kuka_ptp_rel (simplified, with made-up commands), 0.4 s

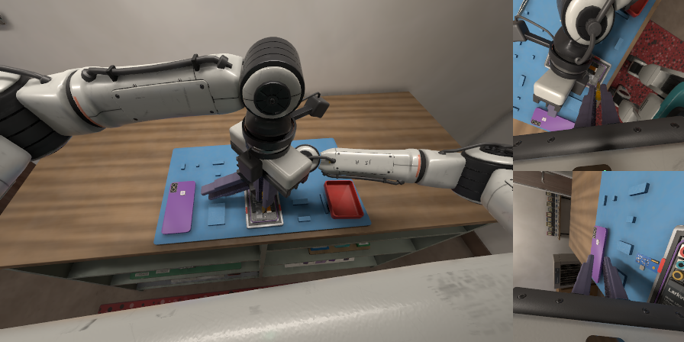R joints 59 38 -89 103 -67 23 -147, 408 79 57, 4 90 -43, -2 -43 -90, 20. L joints 87 5 -83 104 89 -97 43, 331 -52 138, 0 -1 -100, -83 -56 1, 10. Torso joints 407. Base. Head -8 54. Camera 142 -10 506, 58 -8 -81, -13 -99 0

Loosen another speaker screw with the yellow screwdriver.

R: PTP_REL {A1 -0.30, A2 -0.10, A3 0.10, A4 -0.24, A5 0.08, A6 0.03, A7 -0.36}
L: PTP_REL {A1 0.14, A2 0.82, A3 -0.43, A4 1.12, A5 0.03, A6 0.39, A7 -51.43}
L: GRIP(0.0)
SET_torso({t1 1.8})
